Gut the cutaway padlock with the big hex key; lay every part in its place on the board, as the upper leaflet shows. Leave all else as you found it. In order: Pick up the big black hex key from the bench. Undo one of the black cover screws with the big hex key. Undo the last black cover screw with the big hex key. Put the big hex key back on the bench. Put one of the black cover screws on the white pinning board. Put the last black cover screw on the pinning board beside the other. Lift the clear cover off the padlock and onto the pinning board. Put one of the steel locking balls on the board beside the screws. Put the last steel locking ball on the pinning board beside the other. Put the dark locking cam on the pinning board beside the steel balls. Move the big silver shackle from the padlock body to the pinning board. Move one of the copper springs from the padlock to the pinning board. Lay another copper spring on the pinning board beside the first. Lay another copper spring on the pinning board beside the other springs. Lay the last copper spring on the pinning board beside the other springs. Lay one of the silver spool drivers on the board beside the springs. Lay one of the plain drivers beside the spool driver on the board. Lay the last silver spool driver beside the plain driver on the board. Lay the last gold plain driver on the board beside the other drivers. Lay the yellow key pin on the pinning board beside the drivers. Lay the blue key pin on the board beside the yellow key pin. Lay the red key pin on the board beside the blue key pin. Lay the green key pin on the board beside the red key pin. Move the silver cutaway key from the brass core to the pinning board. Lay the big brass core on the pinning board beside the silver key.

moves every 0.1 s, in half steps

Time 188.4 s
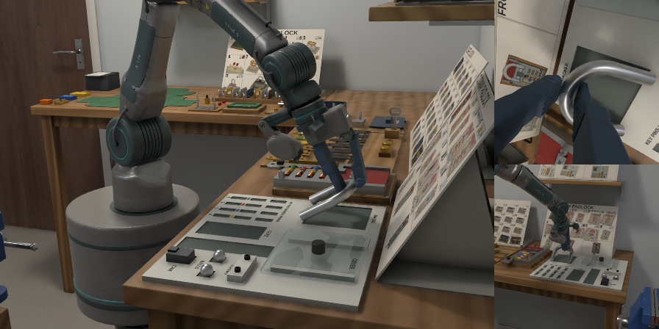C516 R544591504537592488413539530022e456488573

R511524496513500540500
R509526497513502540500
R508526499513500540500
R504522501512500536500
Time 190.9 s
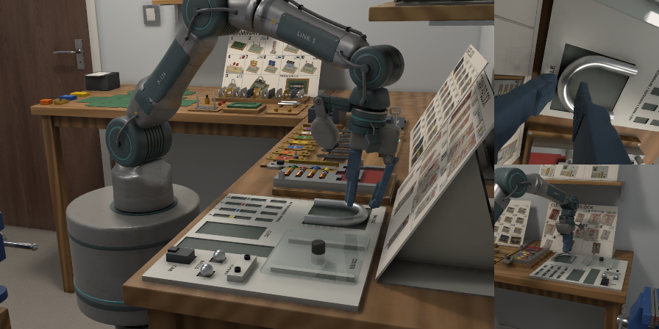C516 R546596503488599504407487533028e482506558

hold
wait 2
Re507498495
Re508492493
Re508488493
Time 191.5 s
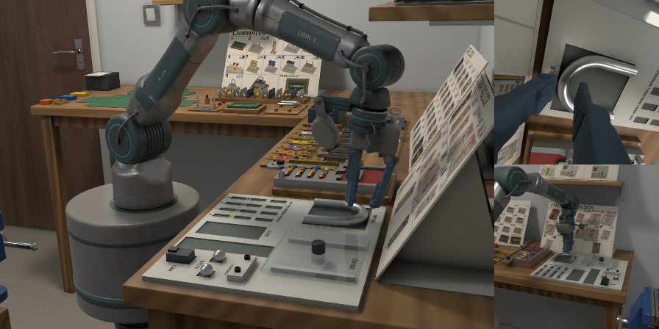C516 R546596503488599505407487533028e482505558

R499500503e508486493
Re510482492
Re510480492
Re512480492
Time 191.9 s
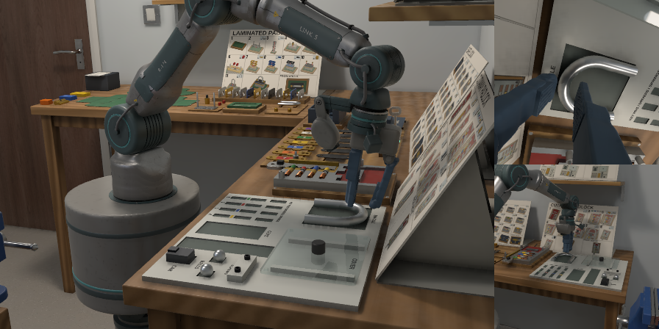C516 R546596503488599505407487533028e483500557

Re512478492
Re511476490
Re513476489
Re513476489
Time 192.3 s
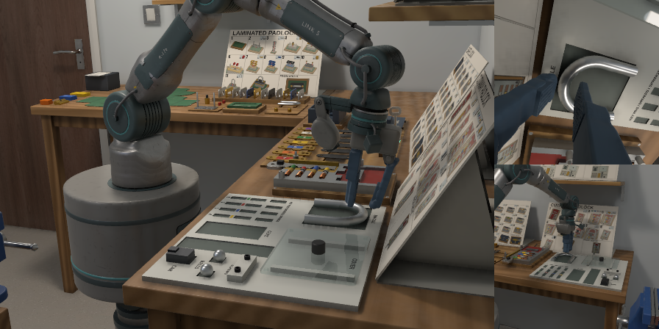C516 R546596503487599505407487533028e485494555

Re513476489
Re513478489
Re513480489
Re513480489
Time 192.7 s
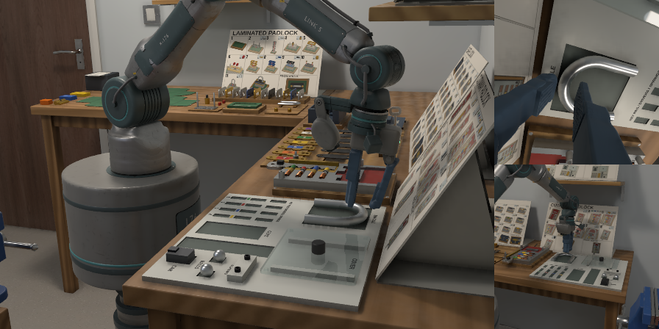C516 R546596503487599505407487533028e487488554

Re515480488
Re515480488
Re515480488
Re515480488
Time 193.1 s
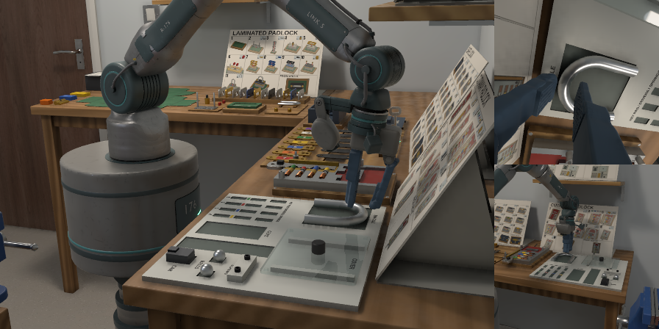C516 R546596503487599505407487533028e489483552

R498496501e515482488
Re515484488
R499496503e515484488
Re515484488
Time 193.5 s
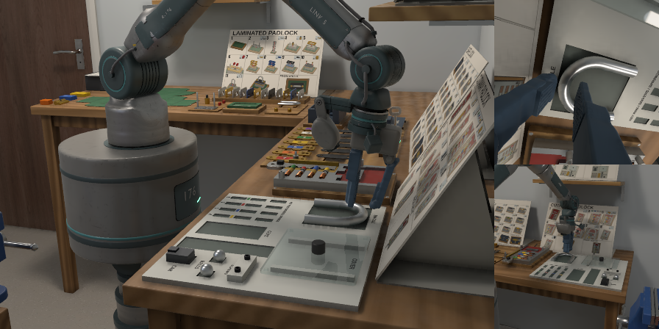C516 R546596503487599505407487533028e492478550

Re514488491
Re510492492
Re508496493
Re509498495
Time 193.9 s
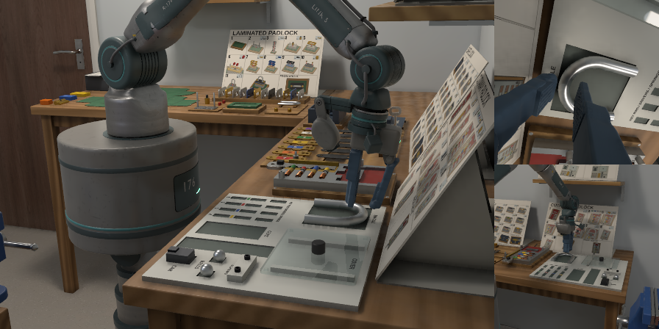C516 R546596503487599505407487533028e494475549

hold
hold
hold
hold
R496466512500500500485
